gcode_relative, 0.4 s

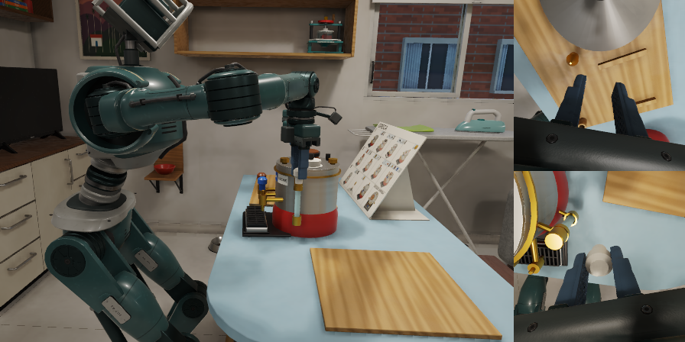R 457 -140 205, 1 0 -100, 32 -95 0, 26. L 522 400 191, 0 0 -100, 78 -62 0, 31. Base. Camera 325 -1038 428, 3 97 -24, 100 -3 2

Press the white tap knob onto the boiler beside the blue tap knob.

T1 G91 G1 X-57.4 Y81.3 Z11.5 A0.2 B0.1 C17.0 S17.0
